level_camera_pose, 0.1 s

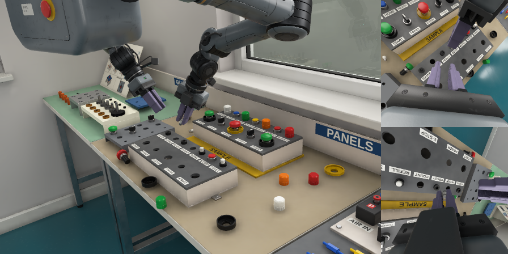R -70 440 1173, -41 89 22, -78 -46 41, 11. L -149 409 1222, 52 81 -27, -32 -11 -94, 22. Base. Camera 601, -4 37 93, 100 10 0
R482610543459589522422454541011 L463602556552581473468489406022 B500500500

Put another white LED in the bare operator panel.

R482614545471595515416467544000 L457605563545586476480484403022
